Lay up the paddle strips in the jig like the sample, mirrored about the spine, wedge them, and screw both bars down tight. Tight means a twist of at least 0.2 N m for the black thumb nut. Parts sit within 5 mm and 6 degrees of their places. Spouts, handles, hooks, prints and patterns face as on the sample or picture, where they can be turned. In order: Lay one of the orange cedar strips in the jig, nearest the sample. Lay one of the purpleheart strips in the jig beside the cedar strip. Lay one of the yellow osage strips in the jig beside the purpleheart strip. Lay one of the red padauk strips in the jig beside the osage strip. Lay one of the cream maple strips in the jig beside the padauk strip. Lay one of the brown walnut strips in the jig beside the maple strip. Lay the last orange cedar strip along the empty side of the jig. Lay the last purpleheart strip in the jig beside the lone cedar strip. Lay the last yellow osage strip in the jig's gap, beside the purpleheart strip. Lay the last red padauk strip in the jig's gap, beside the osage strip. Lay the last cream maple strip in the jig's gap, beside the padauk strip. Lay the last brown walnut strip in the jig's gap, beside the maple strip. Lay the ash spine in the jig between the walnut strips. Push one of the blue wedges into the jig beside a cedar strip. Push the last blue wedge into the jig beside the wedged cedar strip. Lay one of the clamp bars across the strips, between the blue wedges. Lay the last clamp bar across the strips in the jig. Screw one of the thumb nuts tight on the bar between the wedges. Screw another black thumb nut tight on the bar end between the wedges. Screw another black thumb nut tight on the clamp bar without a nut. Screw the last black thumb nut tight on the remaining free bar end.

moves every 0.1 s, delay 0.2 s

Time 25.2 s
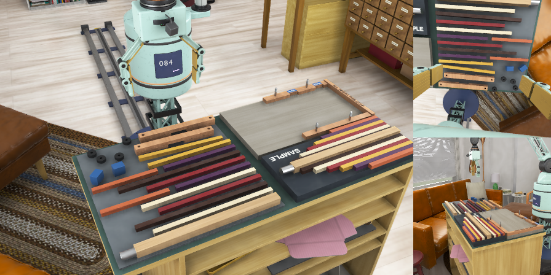C538 R471656508500600500407500463176e460498599

hold
R500503500
R500510500e500509500
R500518500e500518500
R500525500e500523499
R500525500e500523498
R500523500e500522499
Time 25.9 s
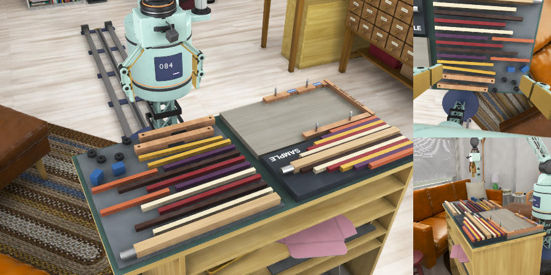C538 R471662508500600500407500463176e460502599

R500518500e500520502
R500511500e500515504
hold
hold
hold
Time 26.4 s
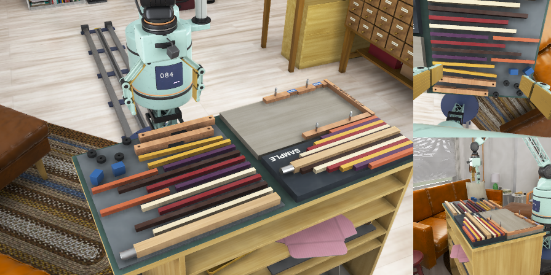C538 R471672508500600500407500463176e460513599

hold
hold
R494504493500494500460
R488509485500487500460
R483514479500483500460
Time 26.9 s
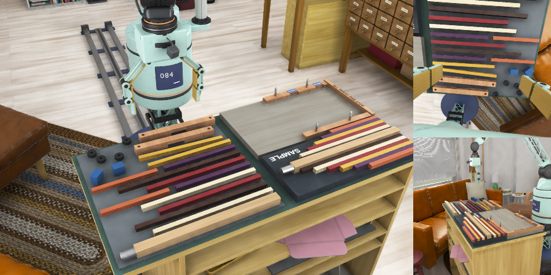C538 R470672508500600500407500462176e460513599

R482514478500482500460
R482514478500481500460
R481514477499481500460
R481514477499481500460
R481514477499481500460
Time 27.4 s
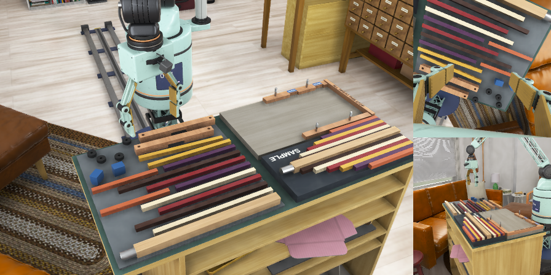C538 R461679497500600501425501434133e456520589

R481515477498481501460
R481514478498481501460
R482513478498481500460
R481514477499482500460
R482515478499482501465
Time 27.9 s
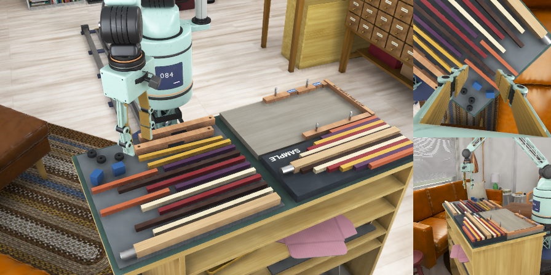C538 R451686485500600501453501412063e451529579

R483515478499481501500
R482515477498481500500
R481516477498481500500
R482517478498481500500
R483518479499481501500
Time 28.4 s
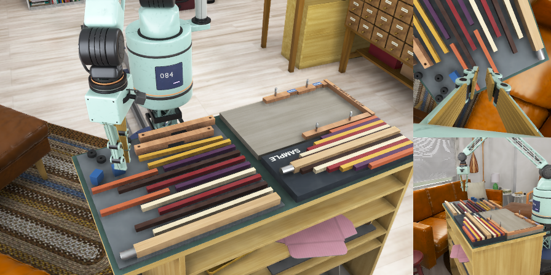C538 R441694472501600501487501401020e445539568

R483519480499481501500
R485520481498481500500
R486523483498481500500
R488524485498482500500
R492525489498484501500
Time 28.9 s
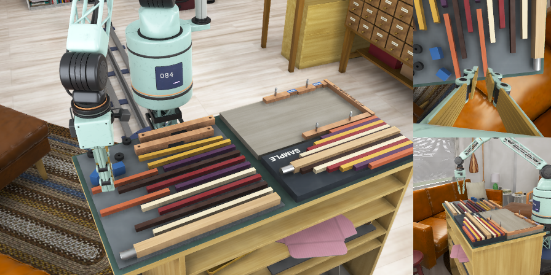C538 R432704462501600501523501403020e440551559

R495522495498488501500
R499513498499494500500
R500504500499498500500
hold
hold
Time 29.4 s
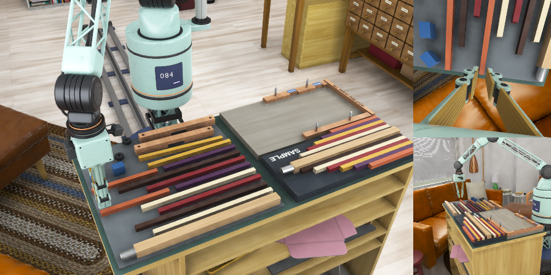C538 R429714458501600501544501410020e437560553

R501512500
R501523500500501501500
R501525500
R501516500499500500487
R500507501
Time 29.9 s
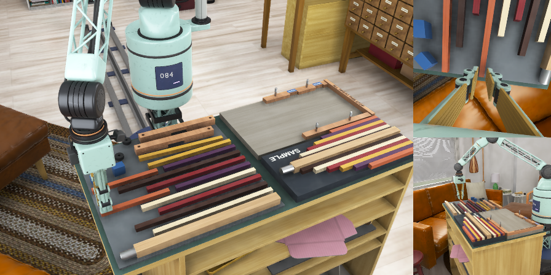C538 R429721458500600501543501410020e437562551

R499505501500500500500
hold
hold
R500501500
hold
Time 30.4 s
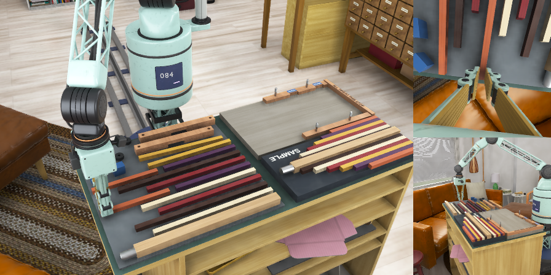C538 R429723458500600500544500410014e438565550

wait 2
R500489500
R503475502
R512461507
R522458513
R534465520
R542476526
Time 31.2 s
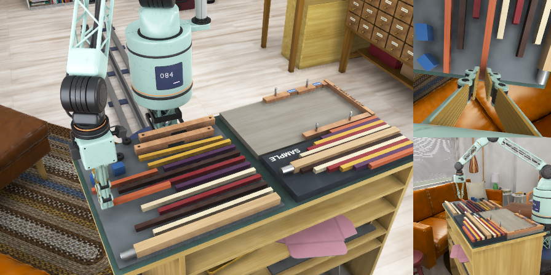C538 R431714459500600499544499410014e439558554

R547488529
R548494529
R549498529
R549500530
R548500529
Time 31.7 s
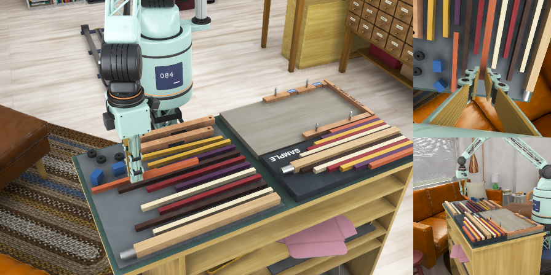C538 R453703472499600498544499410014e452543565

R548501529
R549500530
R549500530
R549500529
R549501529
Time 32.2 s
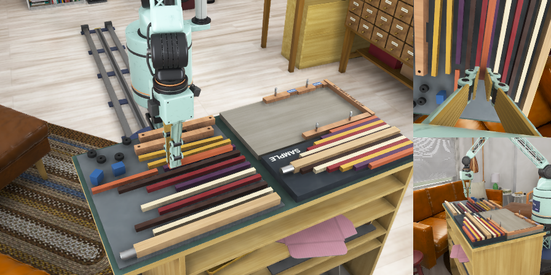C538 R479702488499600499544500410014e468536573

R548500529
R548500529
R549500530
R549500530
R549500529
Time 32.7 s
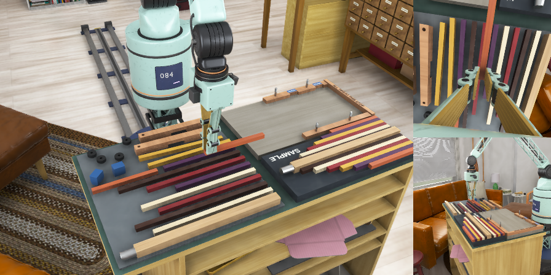C538 R505703503499600499544500410014e483531581

R548500529
R548501529
R548501529
R549500529
R548500529
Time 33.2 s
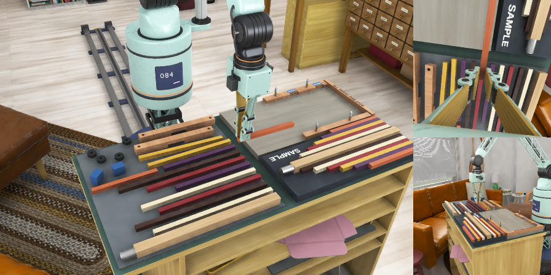C538 R532703519498600499544500410014e499529589

R548500529
R549501529
R549500529
R549500529
R548500529
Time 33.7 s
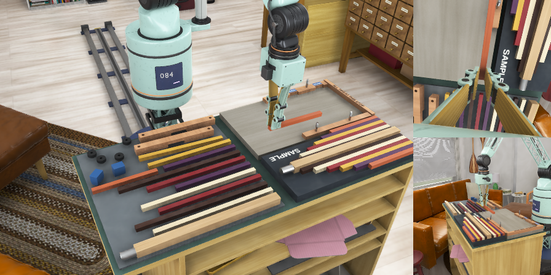C538 R558703534498600499544500410014e514530598

R548501529
R549501529
R548502529
R546509528
R541517525
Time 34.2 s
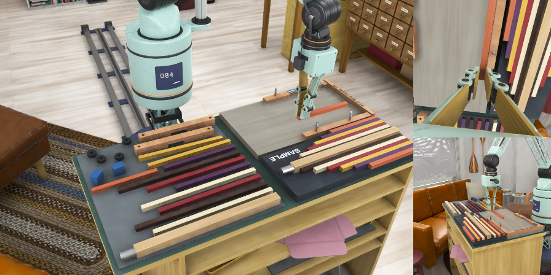C538 R584703550498600499544500410014e529532608

R526523515
R512523506
R503516501
hold
hold
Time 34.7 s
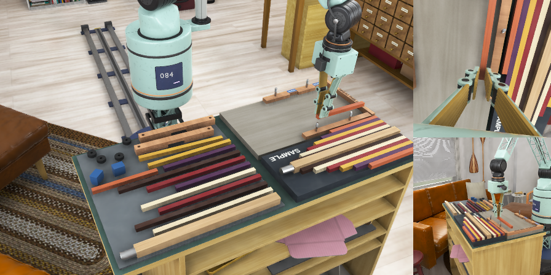C538 R602711560498600500544500410014e542539611

hold
R501507501
R502513502500499500500
R502514502
R501509501
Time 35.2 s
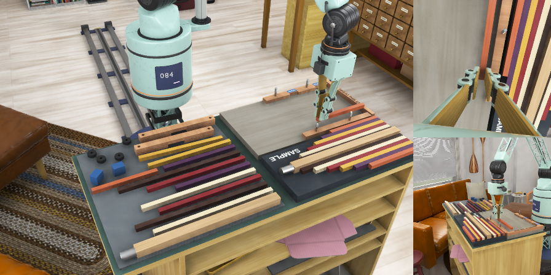C538 R602714560500600500544500410014e542540610

R501506501
R502506500500500500510
R501504500500500500506
R500502500
hold
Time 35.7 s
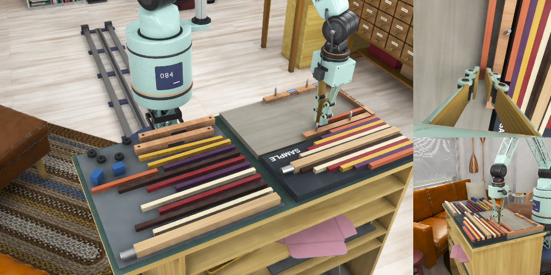C538 R602719561499600500544500410014e545544609

hold
hold
hold
hold
R499488500
R496475498
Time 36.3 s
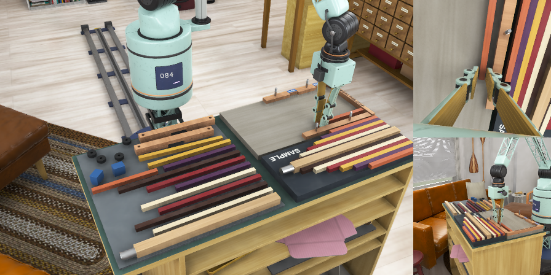C538 R602719561500600500544500410020e545544609

R483466493
R468469486
R455479481
R449490478
R448498477
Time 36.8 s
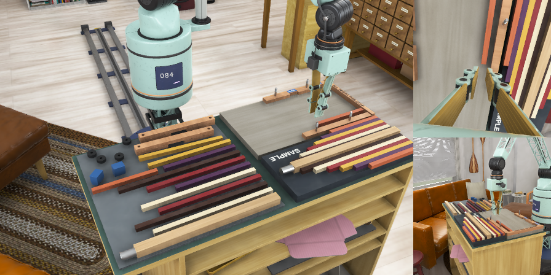C538 R593706557500600499544499410020e536535611

R447500477
R447500477
R447500478
R447500477
R448500477
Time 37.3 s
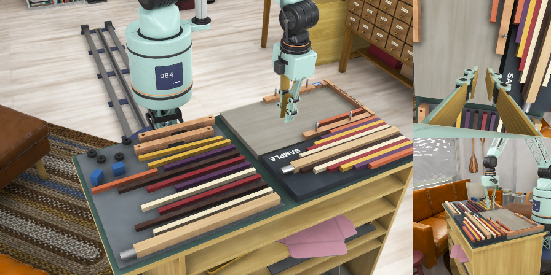C538 R565705545501600500544500410020e519529604

R448500477
R447500478
R447500477
R448501477
R448501477
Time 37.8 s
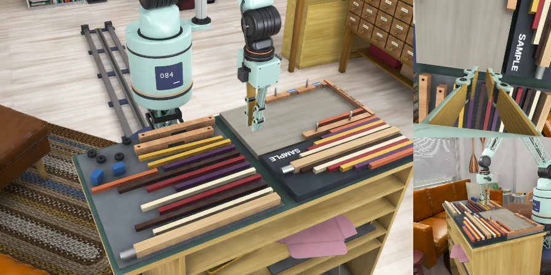C538 R536705533501600501544500410020e503526596

R447501478
R447500478
R448500477499501502500
R448500476
R447501477
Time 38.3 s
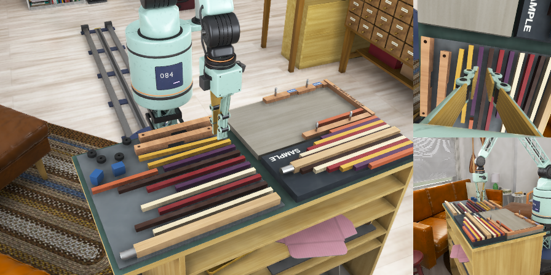C538 R508705522501600501544500410020e486525589

R447501477
R448503477
R451512478
R457521481
R472526487
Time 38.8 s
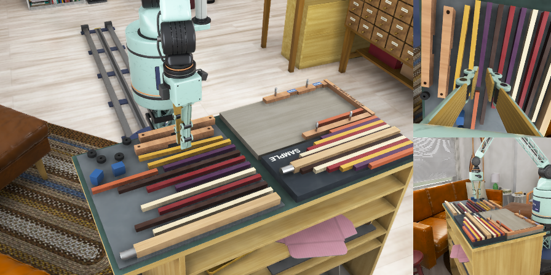C538 R480705510501600501544500410020e469527582

R488525495
R498516499
hold
hold
hold
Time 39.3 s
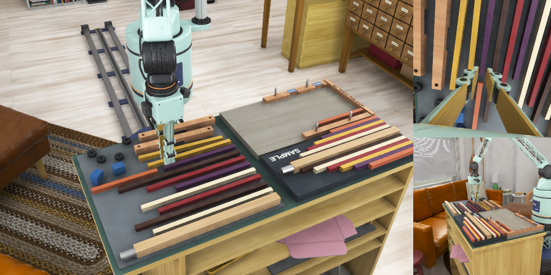C538 R470716506500600501544500410020e462535573

R500510499
R500518499
R500520499
R500514501500500500488
R500508500
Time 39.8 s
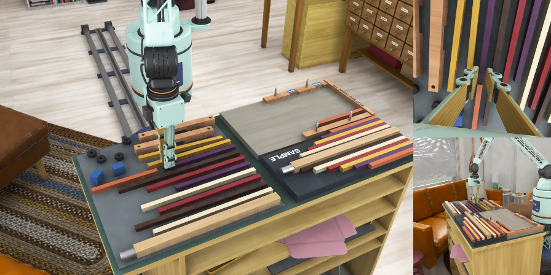C538 R470721506500600500544500410020e463537571

hold
hold
hold
hold
R501490500
R504479502
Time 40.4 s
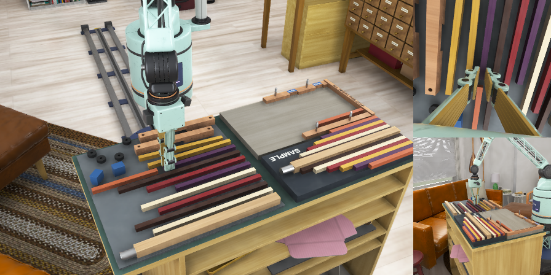C538 R470723506500600500544500410014e463539569

R517471508
R532473514
R543483520
R548493523
R550499523501499499500
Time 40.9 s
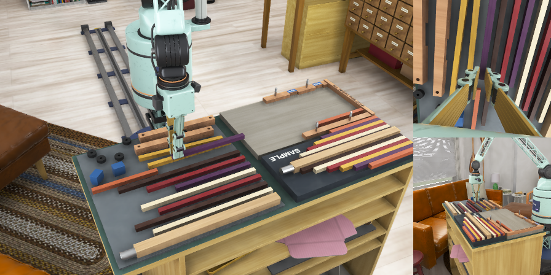C538 R479712510499600499543499410014e467532577

R550499524
R549501523
R550501523
R550501523
R550500524
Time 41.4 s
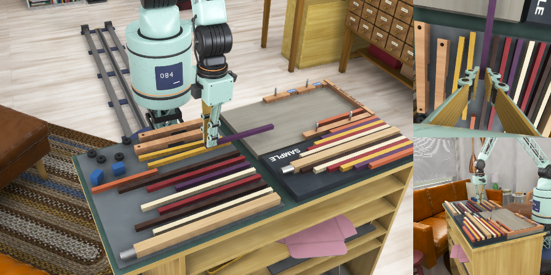C538 R506711522498600499544500410014e484529584

R550500524
R550500524
R550501523
R550501523
R550500523
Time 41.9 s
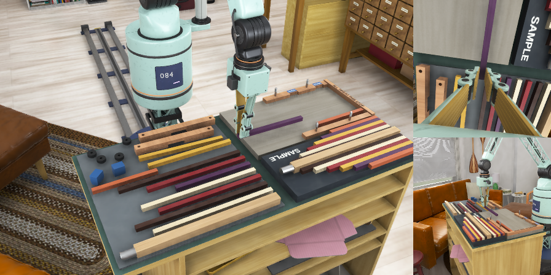C538 R533711534498600499544500410014e501529592

R550500523
R550501523
R549501523
R550500523
R550500523
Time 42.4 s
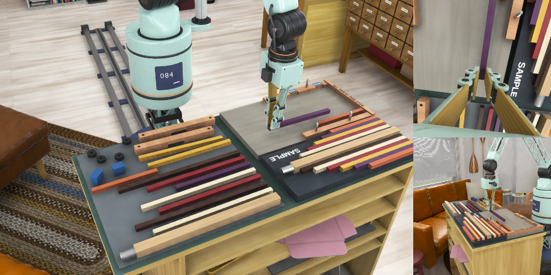C538 R560712546498600499544500410014e517530600

R549501522
R545501521
R534503516
R520504509
R509503503
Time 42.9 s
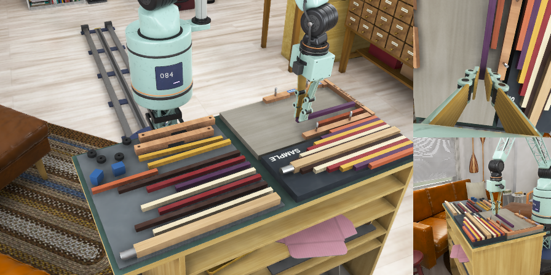C538 R585712558498600499544500410014e532534608

hold
hold
hold
R500507500
R501514500500501499500
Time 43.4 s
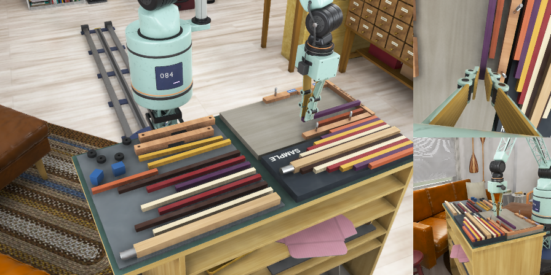C538 R588713559500600500544500410014e535535609

R502515500
R501510500
R502506500
R503505499500500500510
R502503499500500500506
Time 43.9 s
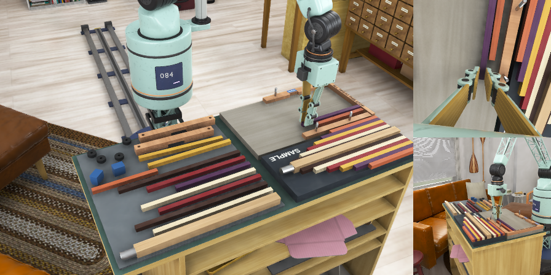C538 R589718559500600500544500410014e537539607

R501502499
hold
hold
hold
hold
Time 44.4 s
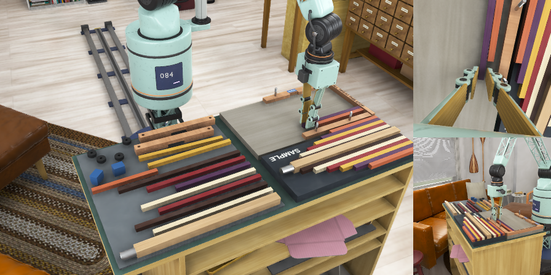C538 R590720559500600500544500410020e538540606

hold
R498490499
R494482498
R479483492
R465491486
R454497482
R450499480
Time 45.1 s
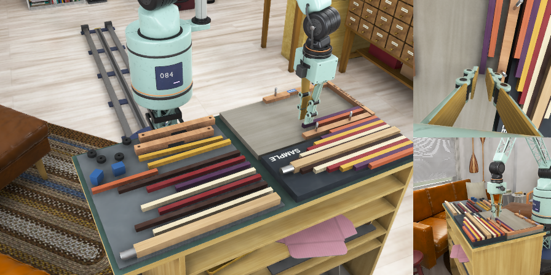C538 R586714557500600499544499410020e534536607

R449500480
R449500480
R449500480
R449500480
R449500480
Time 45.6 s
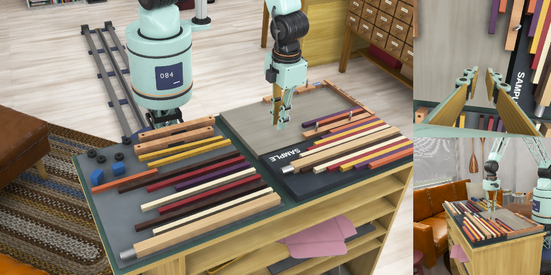C538 R560713547502600500544499410020e518531600

R449500480
R449500480
R450500480500499502500
R449500480
R449501480
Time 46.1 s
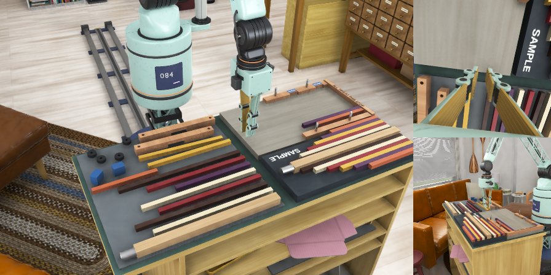C538 R532713537502600500544499410020e501529592

R449500480
R449500480
R450500479
R450500480
R449500480
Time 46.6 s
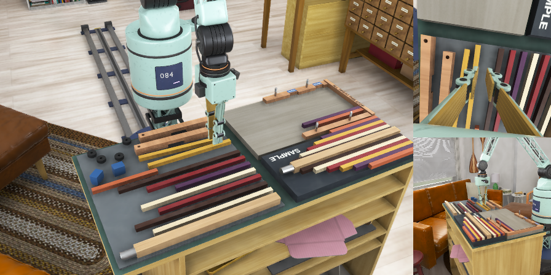C538 R505713527502600501544500410020e484528585

R449500480
R449500479
R450500479
R451501480
R454501482
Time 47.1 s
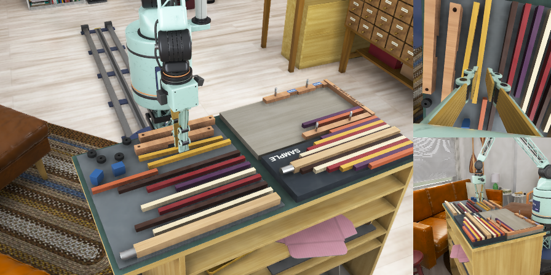C538 R478713516502600501544500410020e466530579

R467505487
R482508493
R494507496
hold
hold
